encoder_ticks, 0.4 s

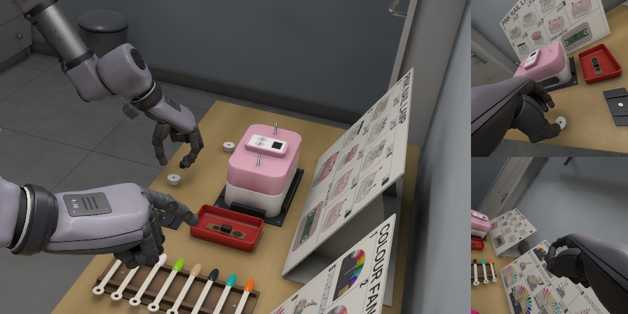R joints -34 23 127 66 -38 -53, 329 -200 292, 35 33 -88, 64 60 48, 0, tips 32 78 95, 26 110 122, 5 41 64, -11 37 59, -27 36 54. L joints -40 7 78 -68 -15 97, 156 333 61, 0 1 -100, -89 -46 0, 32, tips 15 -24 124, 23 -70 126, 5 -70 125, -11 -40 66, -27 -38 59. Torso joints 700. Base. Camera 539 -685 759, -21 82 -53, 95 30 10
1665,2314,3492,2796,1618,1448,0,32,78,95,26,110,122,5,41,64,-11,37,59,-27,36,54,1593,2133,2932,1279,1873,3148,32,15,-24,124,23,-70,126,5,-70,125,-11,-40,66,-27,-38,59,700,0,0,2048

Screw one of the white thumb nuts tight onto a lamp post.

1665,2314,3492,2797,1619,1447,0,32,79,95,27,110,122,5,41,64,-11,37,58,-27,36,54,1620,2144,2858,1139,1879,3328,32,15,-24,124,23,-70,126,5,-70,125,-11,-40,67,-27,-38,59,700,0,0,2048
